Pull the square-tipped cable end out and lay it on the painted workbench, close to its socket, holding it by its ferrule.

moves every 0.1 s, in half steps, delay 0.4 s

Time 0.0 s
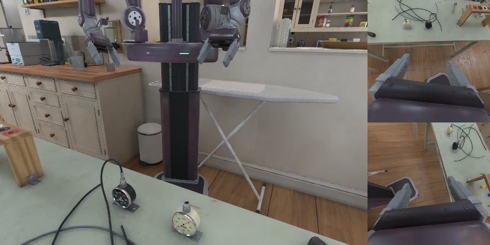C522 R424529477548573451450477417094e409420512 L524523436455573449425500566094e543415486

hold
B505499500
B516497500
R500500497 L500500497 B531494500
B544491501
B552489501
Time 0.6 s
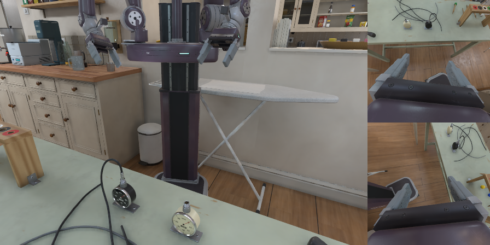C522 R424529476548573451450477417094e409420512 L524523436455573449425500566094e543415486

B555489500
B552489500
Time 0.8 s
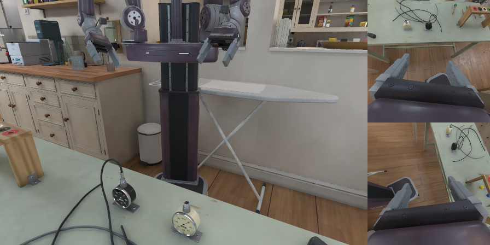C522 R423528474548573450450476417094e408420509 L523522434454572448425500566094e542415483

B544491501
B531494501
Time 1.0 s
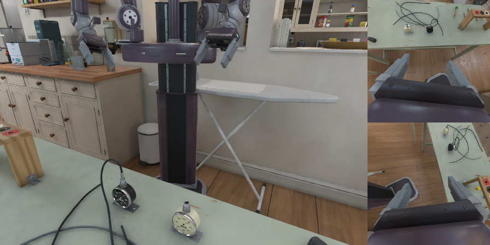C522 R419529463548573451450477417094e405420500 L520523423455573449425500566094e539415474

B516497500
hold
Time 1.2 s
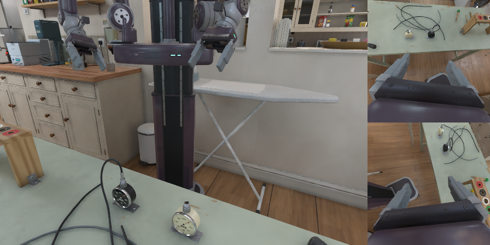C522 R414529450548573451450477416094e401420489 L514523410455573449425500566094e535415463

hold
hold
